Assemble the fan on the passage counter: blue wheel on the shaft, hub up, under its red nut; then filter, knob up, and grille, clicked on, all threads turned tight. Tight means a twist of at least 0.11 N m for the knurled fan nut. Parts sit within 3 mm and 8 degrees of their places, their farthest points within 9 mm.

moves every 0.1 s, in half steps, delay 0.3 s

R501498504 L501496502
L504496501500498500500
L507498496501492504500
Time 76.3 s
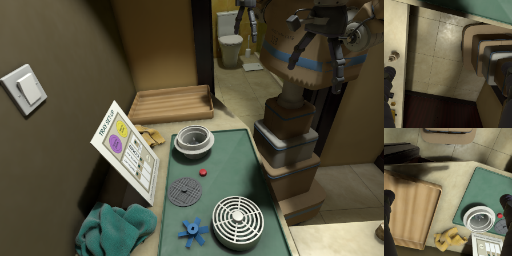C537 R546555470500600500527500404126t500426646i500574647e562489525 L565557370500600501473499596126t500575646i500426647e620490379

R503498503 L512498486506480510500
L516498475513468514500e537518474
L520502468519456517500e551526467
L525510465526444519500e563542454
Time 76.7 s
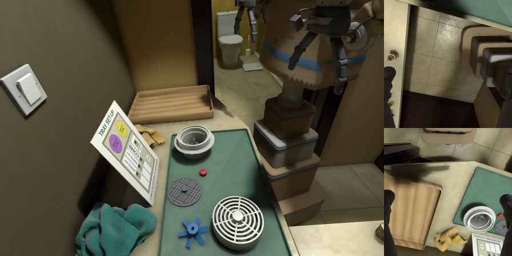C537 R546555470500600500527500404126t500426646i500574647e562489525 L566557369498600502469498595126t500575646i500426647e621490379

L523520466533438518500e569558447
L517532471543434519500e570578443
L504544483552434517500e564596441
L490552500559436512500e549612442
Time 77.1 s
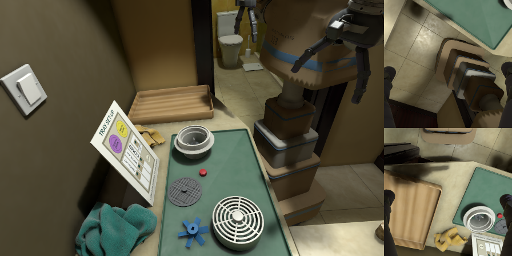C537 R546555470500600500527500404126t500426646i500574647e562489525 L570560361480596517435473571126t500575646i500426647e637500368

L471554520564442507500e527620447
L450554543570452501500e504630450
L440556561570464492500e475628457
L438568578564474483500e455620466
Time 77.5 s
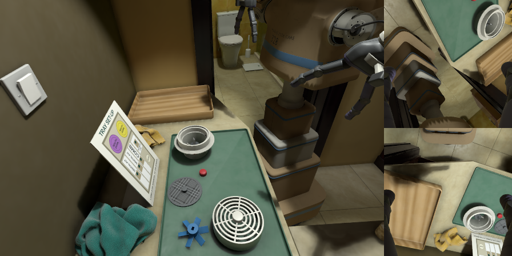C537 R546555469500600500527500404126t500426646i500574647e562489526 L567571360457580542417447516126t500575646i500426647e647524355

L446578588552486473500e439606479
L458580595539498468500e426588490
L471576596525506467500e423562496
L478562589513508470500e428544501
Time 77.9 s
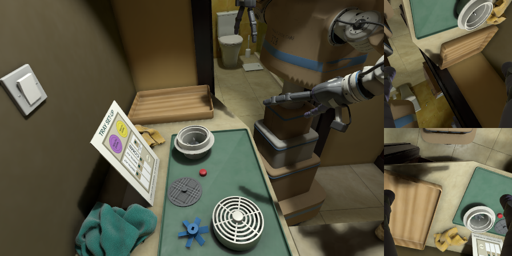C537 R546555469500600500527500404126t500426646i500574647e562489526 L555583374453562563413456478126t500575646i500426647e642544349

L484550581507510473500e429532505
L492540568503510478500e440526508
L496526549500508484500e455514508
L500516535498506489500e466506504
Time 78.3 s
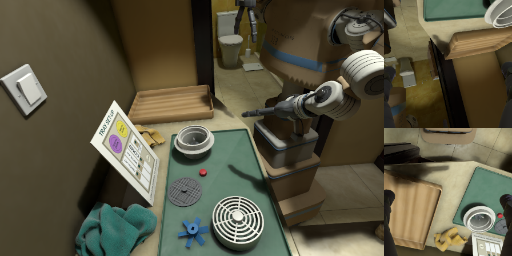C537 R546555470500600500527500404126t500426646i500574647e562489526 L549599394471559575404482476126t500575646i500426647e626558348

L502506519
hold
L501498502500500500500
hold
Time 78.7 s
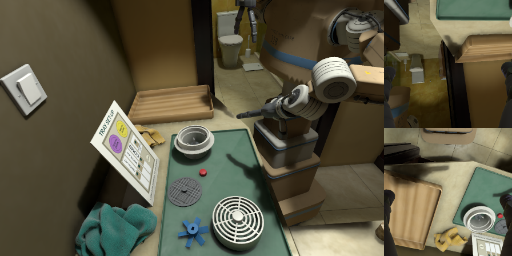C537 R546555470500600500527500404126t500426646i500574647e563489525 L548605403482561577402493482126t500575646i500426647e616562349

L501496504
L500492502493498496500t500491500i500510500
L493484494476494490500t500488500i500512500e475474502
L488476491463488485500t500489500i500511500e458456502
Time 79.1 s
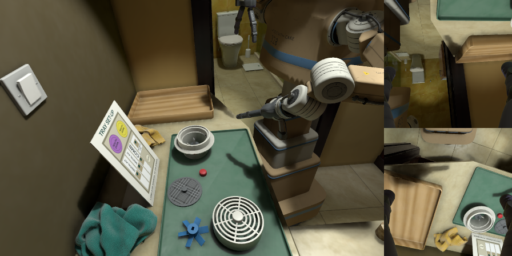C537 R546555470500600500527500404126t500426646i500574647e563489525 L548605403482561577402493482126t500575646i500426647e616562349

L484472488455486483500t500492500i500511500e447442508
L482472487451486482500t500494500i500509500e439418512
L482472489451484482500t500495500i500504500e439402524
L481470487451484482500i500501500e435386540
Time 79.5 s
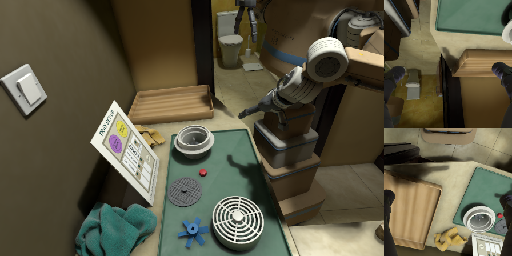C537 R546555470500600500527500404126t500426646i500574647e562489525 L546602401483576562403498477106t500562646i500439647e611557349

L481470485451484480500t500493501i500519500e433386554
L483472486451484482500t500499500i500502500e436390569
L484476488455486483500t500497500i500506500e440406576
L488480489464490487500t500501499i500492499e452432569
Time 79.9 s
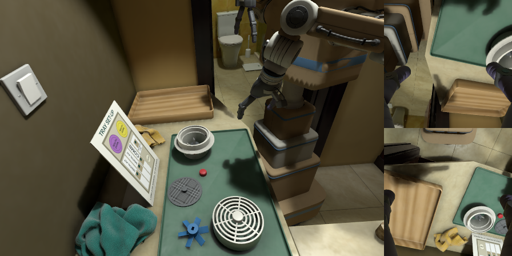C537 R546555470500600500527500404126t500426646i500574647e562489525 L541597396492596525406501465088t500554647i500449647e595531357

L495488495481494493500e474468539
hold
Li500498500
hold
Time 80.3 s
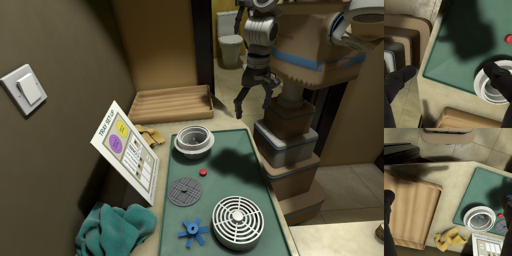C537 R546555470500600500527500404126t500426646i500574647e562489525 L538593393500600501410500457085t500553646i500451647e587517369

hold
L501496506
L502494507
L502494507
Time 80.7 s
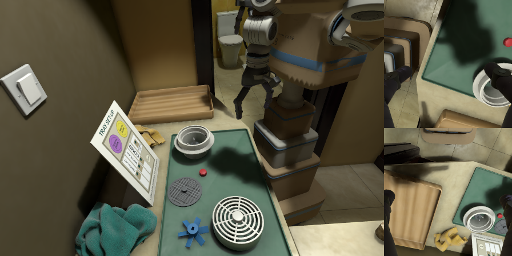C537 R546555469500600500527500404126t500426646i500574647e562489525 L538593393500600500410500457090t500553646i500447647e586516370

hold
hold
hold
B502504498
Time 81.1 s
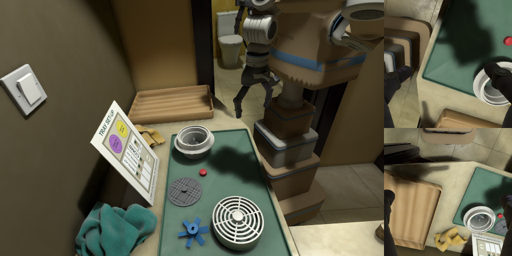C537 R546555470500600500527500404126t500426646i500574647e562489525 L538593394500600500410500457090t500553646i500447647e586516371

B507512493
L502498500 B512523488
B518533482
B524542477
B528549474
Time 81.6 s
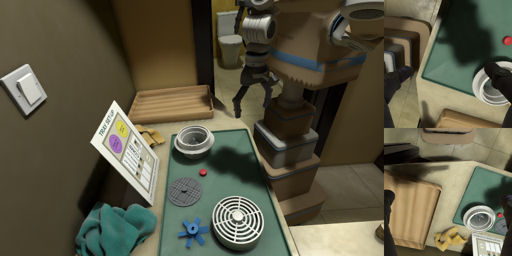C537 R545555469500600500526500403126t500426646i500574647e562489523 L537592393500600500409500458090t500553646i500447647e584516368

B530553472
B531556470
B531555470
B531554470
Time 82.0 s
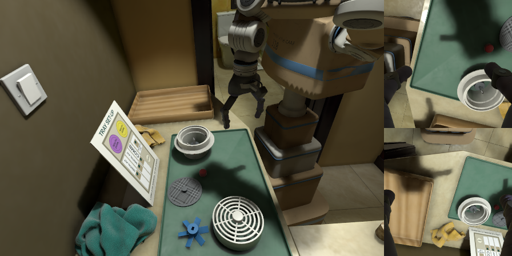C537 R539556453500600500520500402126t500426646i500574647e559489507 L526593378500600500407500464090t500553646i500447647e571516352

B527548474
B524543477
B518534482
B513524487
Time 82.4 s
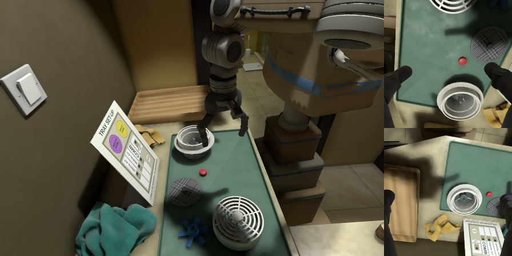C537 R527555431500600500510500400126t500426646i500574647e553489481 L507593358500600500404500473090t500553646i500447647e547516325

B507513493
hold
hold
hold
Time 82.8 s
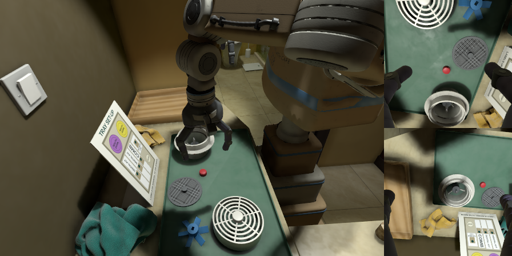C537 R521555421500600500505500400126t500426646i500574647e550489473 L498593349500600500403500478090t500553646i500447647e539516317

hold
hold
hold
hold
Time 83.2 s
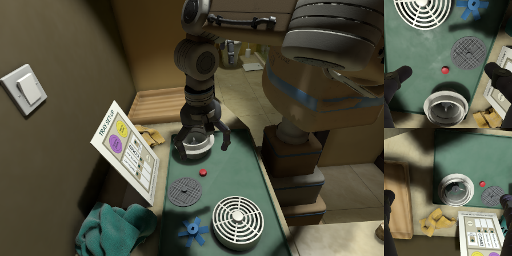C537 R521555422500600500505500400126t500426646i500574647e549489472 L497592349500600500402500478090t500553646i500447647e538516316

hold
R493516504493486504500t500503501i500495502 L498510491500504500500t500487500i500512500e500500500
R480534505486470509500t500516505i500476506 L489526477500508500500e500502498
R471546507479458511500t500505502i500492503e441518572 L480544462500514500500i500512500e499504496
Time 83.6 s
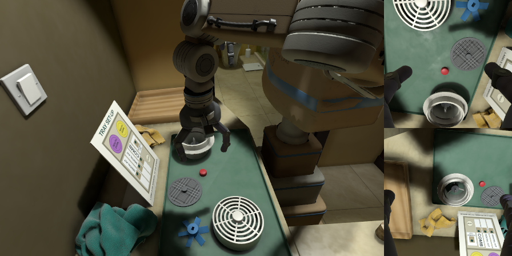C537 R521555421500600500505500400126t500426646i500574647e550489472 L497593349500600500402500478090t500553646i500447647e538516316

R469552507474454512500t500517503i500474503e442524577 L474556453500520502500t500496500i500512500e496516493
R469554507474452512500t500498499i500502499 L472562446500522502500t500498500i500512500e489534487
R468554507474452512500t500512501i500481500 L473566442500522502500t500494500i500505500e485548486
R466556506472450514500t500489496i500519495 L474574444500524502500t500494500
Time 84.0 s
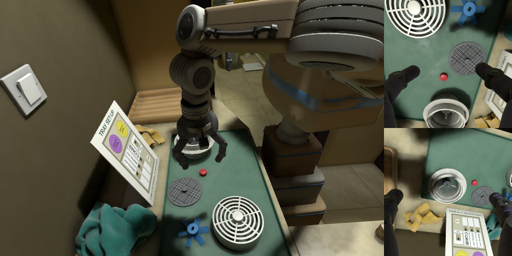C537 R517562421496599491524492403108t500436650i500560651e541491482 L494599344501600500401501484066t500541646i500458647e538516315

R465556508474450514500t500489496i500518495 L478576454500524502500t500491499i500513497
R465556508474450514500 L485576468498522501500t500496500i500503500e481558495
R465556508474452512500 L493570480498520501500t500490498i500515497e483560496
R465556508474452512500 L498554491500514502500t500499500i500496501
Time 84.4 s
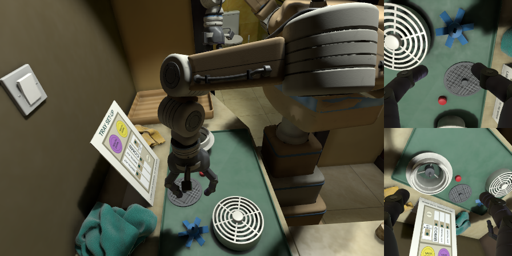C537 R509575421494595470558479421093t500441650i500551651e530500497 L488614331501600501400501501052t500536646i500467647e535525312

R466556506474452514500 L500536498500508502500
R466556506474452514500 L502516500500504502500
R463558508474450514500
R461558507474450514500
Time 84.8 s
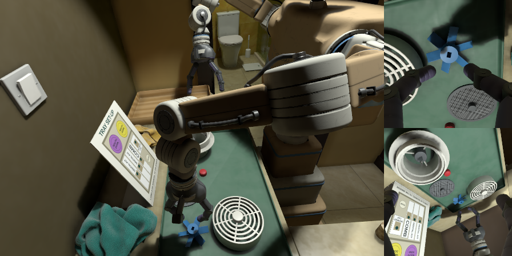C537 R500589422502586449587473458124t500429646i500569647e520516510 L485630326500600500401500516036t500528645i500475646e532537311

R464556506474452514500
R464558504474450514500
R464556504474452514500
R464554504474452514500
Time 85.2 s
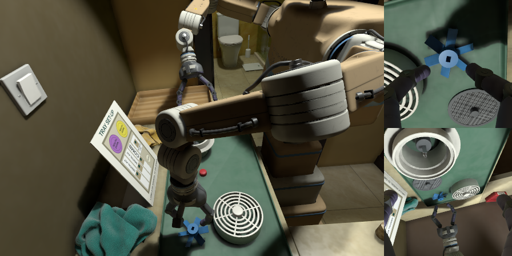C537 R493600422514577438597477492124t500429646i500569647e515527512 L485632326500600500402500518043t500530646i500470646e532537311

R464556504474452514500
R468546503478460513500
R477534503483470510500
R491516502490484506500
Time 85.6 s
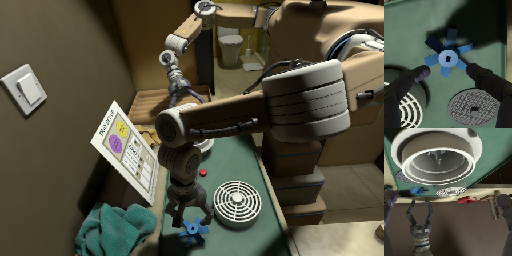C537 R484614423534565432592490537124t500429646i500569647e510547500 L485632326500600500402500518043t500530646i500470646e532537311

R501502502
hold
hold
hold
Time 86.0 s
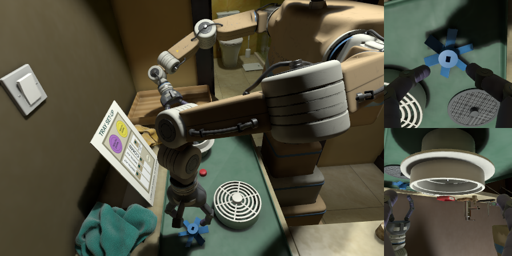C537 R480621423544560433584500554124t500429646i500569647e510556490 L485632326500600500402500518043t500530646i500470646e532537311

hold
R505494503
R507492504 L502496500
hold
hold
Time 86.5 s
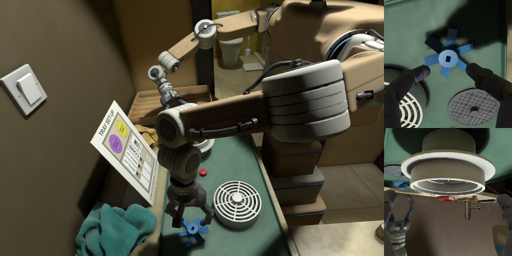C537 R480621423543560433584500554124t500429646i500569647e510556491 L485632326500600500402500518043t500530646i500470646e532537311

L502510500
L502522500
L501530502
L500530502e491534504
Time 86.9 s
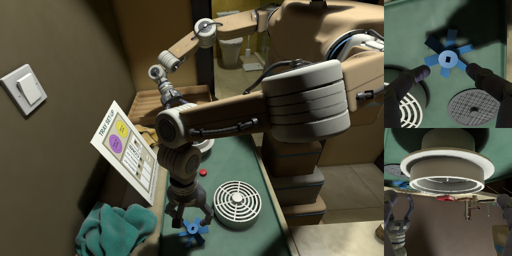C537 R480620423543560433584500554124t500429646i500569647e510555491 L485632325500600500402500518043t500530646i500470646e532538311

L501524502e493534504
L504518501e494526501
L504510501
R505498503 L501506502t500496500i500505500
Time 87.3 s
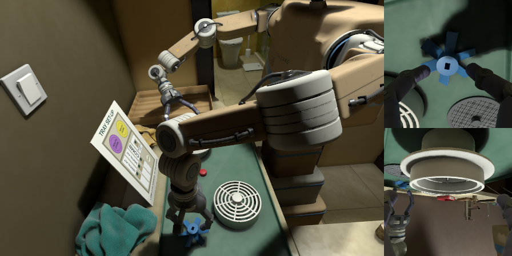C537 R480620423543560433584500554124t500429646i500569647e510555491 L484638325500600500402500518043t500530646i500470646e531542312

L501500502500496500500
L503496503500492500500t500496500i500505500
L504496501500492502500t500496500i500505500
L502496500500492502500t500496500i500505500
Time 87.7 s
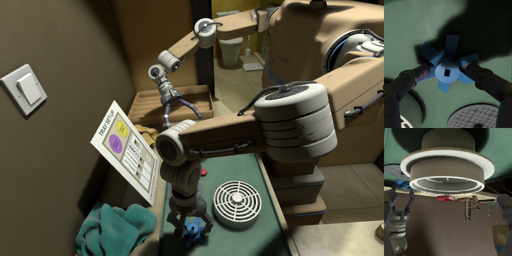C537 R480620423543560433584500554124t500429646i500569647e510555491 L484642325500600500401500517039t500528646i500472646e531546311

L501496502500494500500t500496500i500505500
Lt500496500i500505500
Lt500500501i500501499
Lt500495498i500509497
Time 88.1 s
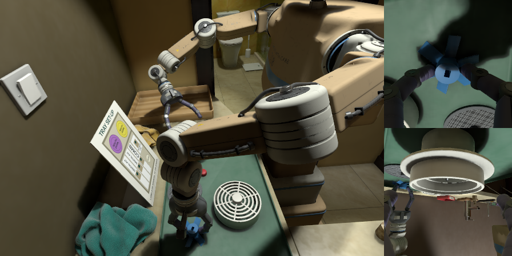C537 R480620423543560433584500554124t500429646i500569647e510555491 L484642325500600500401500512029t500524646i500477647e531546311

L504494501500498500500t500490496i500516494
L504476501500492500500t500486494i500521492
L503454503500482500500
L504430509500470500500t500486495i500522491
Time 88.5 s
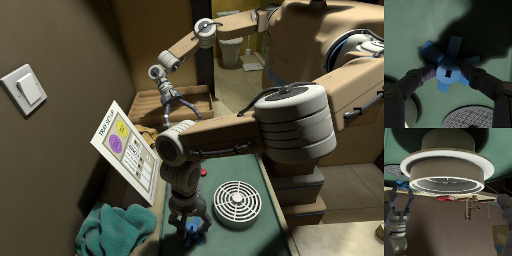C537 R480620423543560433584500554124t500429646i500569647e510555491 L484642325500600500401500511025t500522646i500480646e531546311

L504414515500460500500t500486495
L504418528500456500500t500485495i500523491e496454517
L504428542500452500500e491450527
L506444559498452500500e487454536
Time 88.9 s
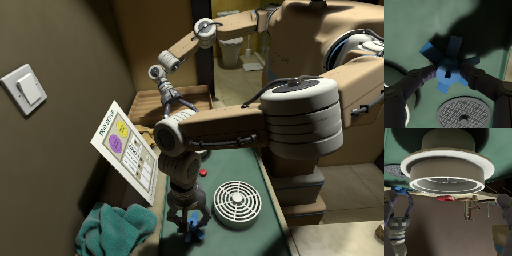C537 R480620423543560433584500554124t500429646i500569647e510555491 L484633326500600500400500497023t500520645i500481646e532542310

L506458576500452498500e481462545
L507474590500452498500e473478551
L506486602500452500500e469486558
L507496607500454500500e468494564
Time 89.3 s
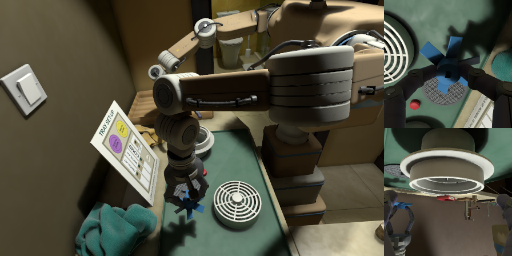C537 R480620423543560433584500554124t500429646i500569647e510555491 L485618334499600500407499463023t500521645i500481646e532531313

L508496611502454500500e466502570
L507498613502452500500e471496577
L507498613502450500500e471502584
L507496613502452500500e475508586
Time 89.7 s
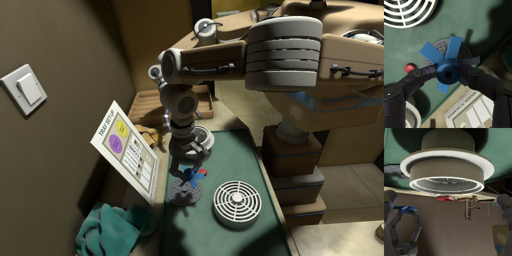C537 R480620423543560433584500554124t500429646i500569647e510555491 L486615355500600499426499433023t500521645i500481646e527527325

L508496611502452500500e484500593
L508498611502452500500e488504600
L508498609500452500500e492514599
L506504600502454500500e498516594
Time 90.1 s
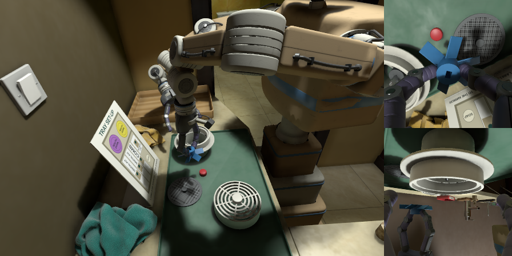C537 R480620423543560433584500554124t500429646i500569647e510555491 L487615383500600500457499410023t500521645i500481646e520526347

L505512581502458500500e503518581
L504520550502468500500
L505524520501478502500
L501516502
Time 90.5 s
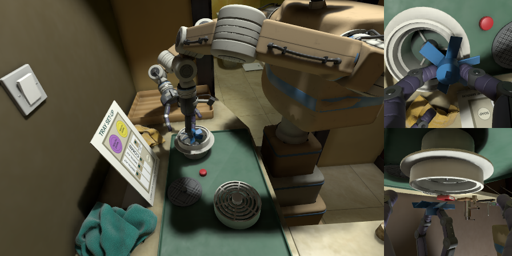C537 R480620423543560433584500554124t500429646i500569647e510555491 L488616405500600499491499400023t500521645i500481646e520529366

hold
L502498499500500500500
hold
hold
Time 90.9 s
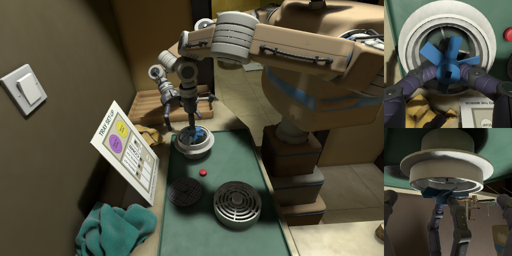C537 R480620423543560433584500554124t500429646i500569647e510555491 L488620410500600500505500400023t500521645i500481646e520532369

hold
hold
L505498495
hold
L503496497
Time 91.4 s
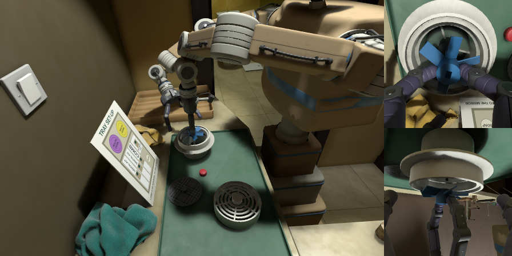C537 R480620423543560433584500554124t500429646i500569647e510555491 L488620410500600500505500400023t500521645i500481646e520532369

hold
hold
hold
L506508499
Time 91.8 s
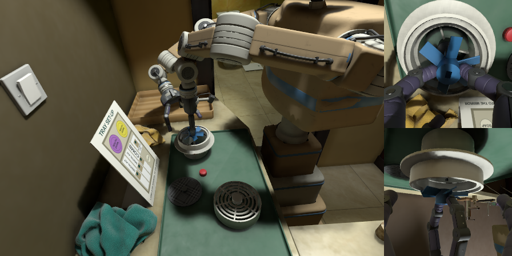C537 R480620423543560433584500554124t500429646i500569647e510555491 L488620410500600500504500400023t500521645i500481646e520532369

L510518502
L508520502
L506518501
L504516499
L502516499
